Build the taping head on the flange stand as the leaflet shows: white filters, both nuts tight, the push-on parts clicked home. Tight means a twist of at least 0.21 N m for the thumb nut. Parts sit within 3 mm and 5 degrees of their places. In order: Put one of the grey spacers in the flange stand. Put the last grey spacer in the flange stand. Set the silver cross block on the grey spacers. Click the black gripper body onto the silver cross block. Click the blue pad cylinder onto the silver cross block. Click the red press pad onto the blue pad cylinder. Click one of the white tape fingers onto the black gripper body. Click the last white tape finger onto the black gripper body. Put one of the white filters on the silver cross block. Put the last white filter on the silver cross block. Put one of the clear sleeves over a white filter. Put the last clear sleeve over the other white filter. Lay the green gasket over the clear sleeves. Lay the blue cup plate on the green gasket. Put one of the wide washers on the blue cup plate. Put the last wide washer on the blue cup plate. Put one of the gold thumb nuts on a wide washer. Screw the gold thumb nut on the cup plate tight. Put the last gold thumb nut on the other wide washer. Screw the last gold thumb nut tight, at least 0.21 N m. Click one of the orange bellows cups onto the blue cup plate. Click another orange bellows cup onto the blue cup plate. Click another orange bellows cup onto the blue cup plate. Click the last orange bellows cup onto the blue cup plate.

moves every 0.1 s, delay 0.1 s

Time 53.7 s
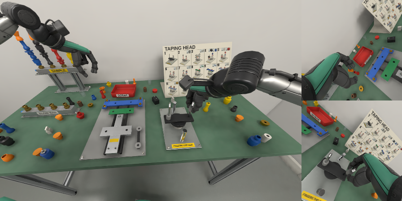C541 R545573322500600500494500600013t515533624i523561626m506560625r490543556l478542551e619545255 L435547357499600500463500407029t515475624i524431626m506431625r490460566l478461559e386533269 E512531

R500506499
R500506500
R500506500
R500505499
R500505499
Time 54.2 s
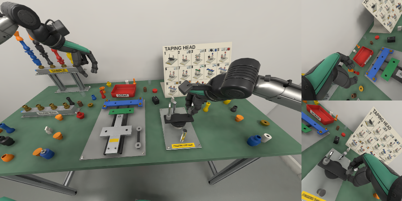C541 R545576322500600500494500600013t515533624i523561626m506560625r490543556l478542551e619546255 L435547357499600500463500407029t515475624i524431626m506431625r490460566l478461559e386533269 E512531

R500505500
R500505500
R500505499
R500505499e501499499
R500506500e501498499
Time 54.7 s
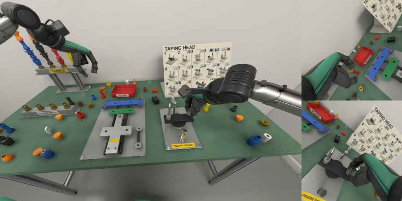C541 R545579322500600500494500600013t515533624i523561626m506560625r490543556l478542551e619547254 L435547357499600500463500407029t515475624i524431626m506431625r490460566l478461559e386533269 E512531

R500506500
R500505499
R500505499
R500505499
R500506500
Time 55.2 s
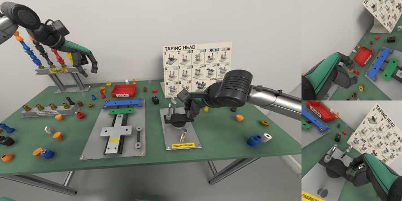C541 R545582322500600500494500600013t515533624i523561626m506560625r490543556l478542551e619547254 L435547357499600500463500407029t515475624i524431626m506431625r490460566l478461559e386533269 E512531

R500506500
R500505499
R500499500
R500499500i500495498m500497499
hold
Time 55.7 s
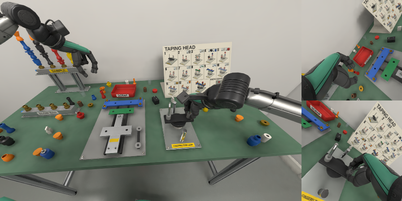C541 R545583322500600500494500600012t515533624i524561625m506560625r490543556l478542551e619548254 L435547357499600500463500407029t515475624i524431626m506431625r490460566l478461559e386533269 E512531

hold
Ri499495499
hold
Rt501505499i499496499
Rt500502500i500499500m500499500
R500499500t500499500i500501500m500501500
Rt500499500i500502500m500502500
Rt500498500m500502500
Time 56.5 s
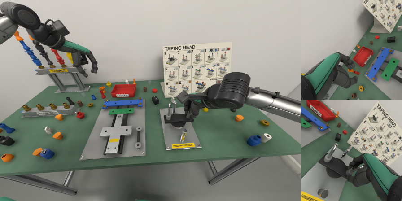C541 R545583323500600500494500600015t515531624i524562626m506561625r490543556l478542551e619548254 L435547357499600500463500407029t515475624i524431626m506431625r490460566l478461559e386533269 E512531

Rt500498500i500503500m500503500
Rt500494500i500506500m500506500r500499501l500499501
Rm500506500r500499504
Rm500505500l501498505
Rr500499507l501499504
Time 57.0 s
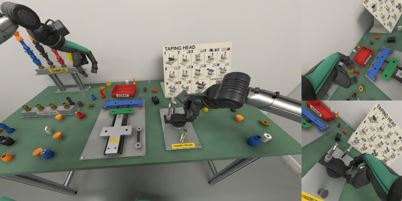C541 R545583323500600500494500600028t515526624i524568626m506568625r490542559l478540553e619548254 L435547357499600500463500407029t515475624i524431626m506431625r490460566l478461559e386533269 E512531

Rt500499500l501498504
R501499499i499501500r500499505l501499503
R501490499r500500502
R500479500r500500502l500500502
R499466500
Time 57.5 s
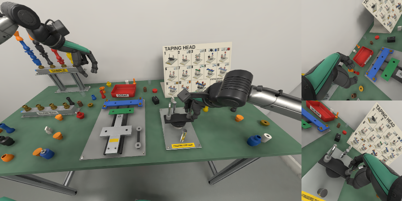C541 R545579322500600500494500600029t515525624i523569626m506569625r490541565l479539558e619546254 L435547357499600500463500407029t515475624i524431626m506431625r490460566l478461559e386533269 E512531

R500458500l500500501
R500453501l500500501
R500455501e496480508
R500463500
R500473500
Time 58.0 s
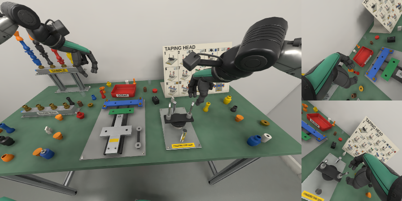C541 R545556322500600500494500600029t515525624i523570626m506569625r490541566l478539559e617537258 L435547357499600500463500407029t515475624i524431626m506431625r490460566l478461559e386533269 E512531

R500486500
hold
R500500499
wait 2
Rt500496501i500505501m500496498
Rt500485502i498517502m499484487
Rt500472501i494528500m499477470
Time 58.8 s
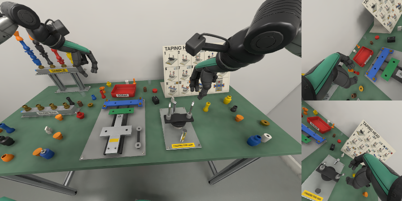C541 R545553322500600500494500600034t514520625i523576627m506563621r490541566l478539559e617536259 L435547357499600500463500407029t515475624i524431626m506431625r490460566l478461559e386533269 E512531

Rt501469499i494528498m500481460
Rt501477497i494520496m501491465
Rm501498483
Rm501498493
Rm500499496
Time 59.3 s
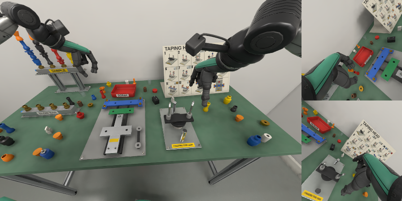C541 R545554322500600500494500600071t515488623i516606624m506544578r490541566l478539559e616536259 L435547357499600500463500407029t515475624i524431626m506431625r490460566l478461559e386533269 E512531

R499499500t500502501i500492502
R491497499500497500500t500507501i500490502
R480496497500494500500t500511501i500491501
R466501496500491500500t500506501i500495500
R456508495500489500500i500497500
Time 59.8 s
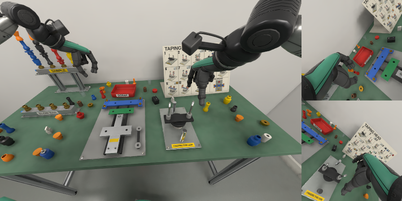C541 R539553322500600500488500599059t515495624i516595625m506543574r490541566l478539559e613536263 L435547357499600500463500407029t515475624i524431626m506431625r490460566l478461559e386533269 E512531

R451515494500488500500e477502522
R450518493500488500500t499499499
R450519493501488500500t499502499
R451520493500487501500t500503500
R451520493500487501500t500499500
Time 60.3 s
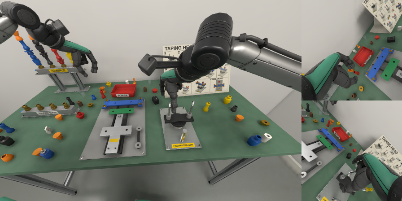C541 R511562318500600500465500594055t515499624i516593626m506543574r490541566l478539559e599538274 L435547357499600500463500407029t515475624i524431626m506431625r490460566l478461559e386533269 E512531

R451521493500487500500t500504501i499494501m500500499r500500499l501501499
R451522493501487500500t500502500i499500500m500501500r500499500l501500500e469507515
R452523494501487501500i500498500e469507513
R453523494500488501500t500505500i500496500m500500498r500500498l500500499
R453524494500488501500t501510501i501489501m500500497r500500497l500500497
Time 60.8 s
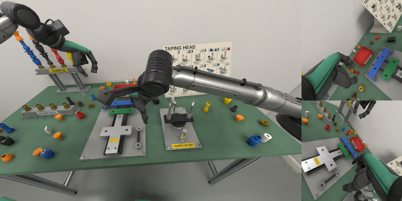C541 R485574315501600500444501583050t515501625i515590626m506544574r490540566l479539559e582543282 L435547357499600500463500407029t515475624i524431626m506431625r490460566l478461559e386533269 E512531

R455524494500488501500t500499500i500503500m500500501r500501500l500500501
R459524494501488501500t500496499i500507499m500500502r500500502l500500502
R470521495501491501500r500500502l500500502
R481517497500494501500
R492509500500497501500
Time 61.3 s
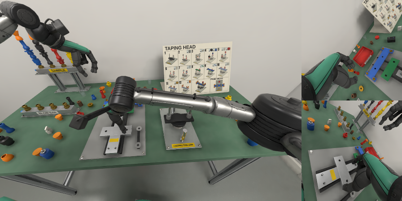C541 R467586312501600500430501571052t515501624i515593625m506544574r490540566l479539560e568548285 L435547357499600500463500407029t515475624i524431626m506431625r490460566l478461559e386533269 E512531

R498503500
hold
hold
R500505501500499500500
R499511501
